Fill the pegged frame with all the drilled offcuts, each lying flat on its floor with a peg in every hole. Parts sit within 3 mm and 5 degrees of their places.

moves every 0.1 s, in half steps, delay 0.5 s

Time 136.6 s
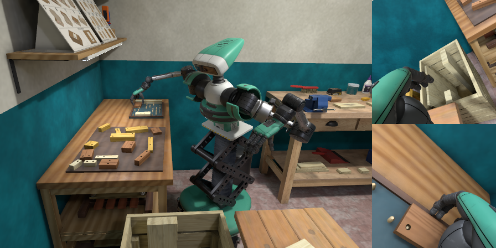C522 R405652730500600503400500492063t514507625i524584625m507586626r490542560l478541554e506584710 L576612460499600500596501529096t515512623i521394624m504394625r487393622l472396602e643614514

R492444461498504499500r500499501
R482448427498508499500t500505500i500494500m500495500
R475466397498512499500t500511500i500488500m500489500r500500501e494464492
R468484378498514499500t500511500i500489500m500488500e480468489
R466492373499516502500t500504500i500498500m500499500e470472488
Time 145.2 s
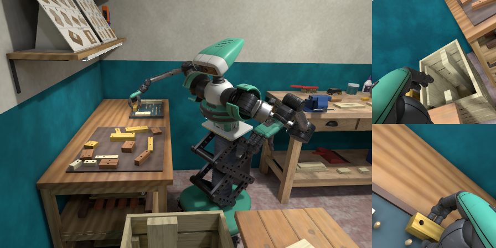C522 R403651705498600499400498495034t515522624i524571625m507571625r490541557l478541551e507575709 L576612460499600500596501529096t515512623i521394624m504394625r487393622l472396602e643614514

R499448458503496499500r500500502
R498454422503494499500t500499500i500501500r500500502
R496468391501492498500t500499500
R496484372499490497500
R495492368500490500500
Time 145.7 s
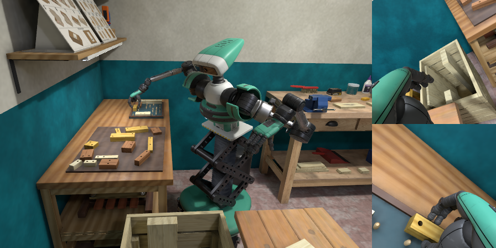C522 R403649705498600499400498495034t515522624i524571625m507571625r490540563l479539559e508575709 L575612460499600500596501529096t515512623i521394624m504394625r487393622l472396602e643614514

R495492368500490500500
R495492368500488500500
R495494368498488499500
R495498368498490499500e437538488
R495500368500490500500
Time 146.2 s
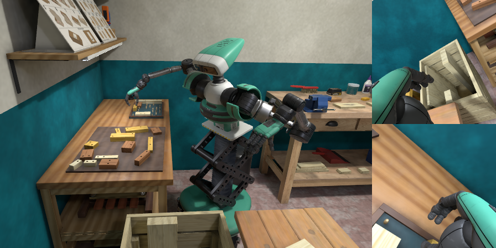C522 R403640685500600500401500489037t515521624i524572625m507573625r490540566l479539560e506571708 L576612460499600500596500530096t515512623i521394624m504394625r487393622l472396602e643614514

R496502366500488500500
R495506368500488500500
R495508368500490500500
R494510370499490502500
R494510370499490502500
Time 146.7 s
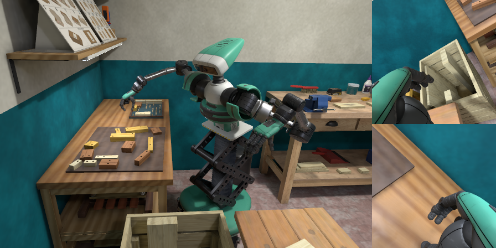C522 R401639652500600500402500480037t515521624i524572625m507573625r490540566l479539560e493575705 L576612460499600500596501529096t515512623i521394624m504394625r487393622l472396602e643614514

R496512372500490500500
R496514379500490500500
R498518403498492499500e453546430
R500520437499494502500
R499516470
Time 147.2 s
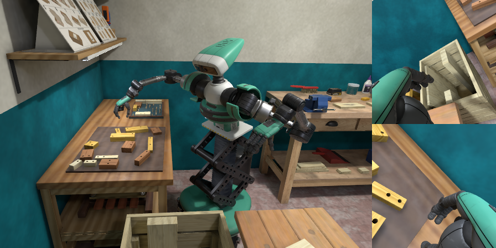C522 R399640619500600500404500471037t515521624i524572625m507573625r490540566l479539560e472591695 L576612460499600500596501529096t515512623i521394624m504394625r487393622l472396602e643614514

R501510490
R501504498498500499500
hold
hold
R500508500
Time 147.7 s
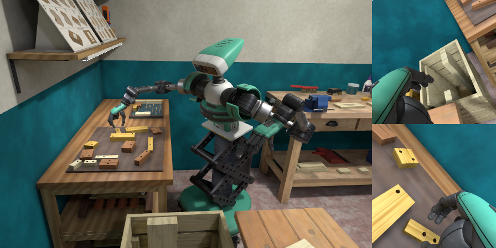C522 R398644592500600500407500464037t515521624i524572625m507573625r490540566l479539560e458605678 L575612460500600500596500529096t515512623i521394624m504394625r487393622l472396602e643614514

R500520500
R500532500
R500538500t500503500i500497500m500497500
R500538500t500505500i500495500m500495500
R500530500t500505500i500495500m500495500
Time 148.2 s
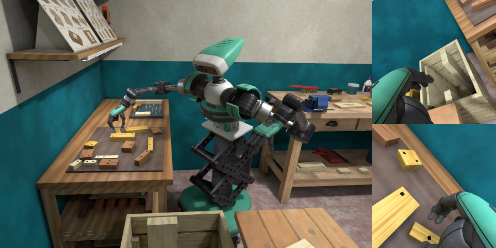C522 R398646591500600500407500464037t515521624i524572625m507573625r490540566l479539560e458606677 L576612460499600500596501529096t515512623i521394624m504394625r487393622l472396602e643614514

Rt500504500i500495500m500495500
R500504500t500504500i500495500m500495500
Rt500504500i500495500m500495500
Rt500503499i500499499m500499499
Rt501509497i499496498m499497498r500500499l500501499
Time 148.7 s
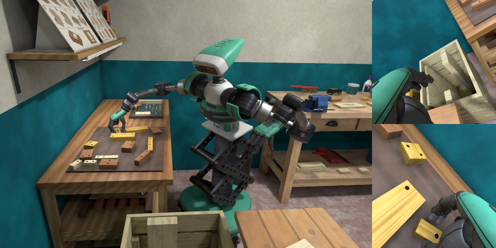C522 R398653591500600500407500464032t515523624i524570625m507570625r490540566l479539560e458608677 L576612460499600500596501529096t515512623i521394624m504394625r487393622l472396602e643614514

Rt501516495i499494498m499494497r500500497l501500497
Rt501517495i499492498m499493497l501500497
Rr500500497l501501497
Rt501515496r500500497l501500497
R500490500l500500498
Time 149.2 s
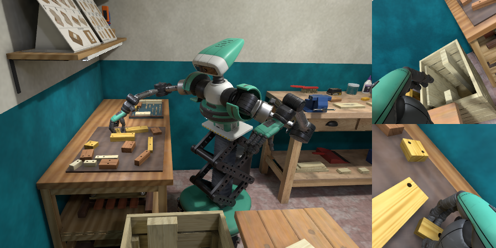C522 R398655591500600500407500464024t515526625i524565626m507565626r490540566l479539560e458609677 L576612460499600500596501529096t515512623i521394624m504394625r487393622l472396602e643614514

R500474500m500493498r500500497l500500498
R501448509500504500500
R504424527500510500500r499501497l500501498
R510426560502524501500
R516452600502540501500
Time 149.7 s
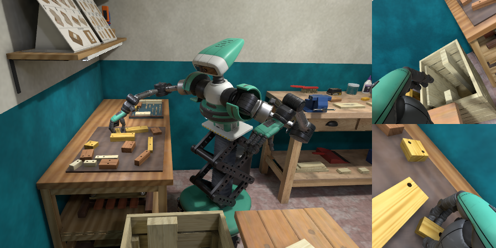C522 R398655591500600500407500464022t515528624i524565625m506565625r491540562l479540556e458609677 L576612460499600500596501529096t515512623i521394624m504394625r487393622l472396602e643614514

R519480628500552500500r500501499l500501499
R522490640500558500500
R522490640501558498500
R522490638501558498500r500502499l500501499
R522492640501558498500
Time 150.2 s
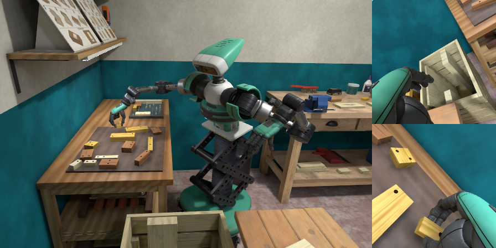C522 R399642596500600500404500471022t515528624i524565625m506565625r490540557l479540552e460604680 L575612460499600500596500529096t515512623i521394624m504394625r487393622l472396602e643614514

R522494640503558499500e571442540
R522498640503556499500e568452531
R522500640501556498500e567458526
R522502640501558498500
R522502640502558501500
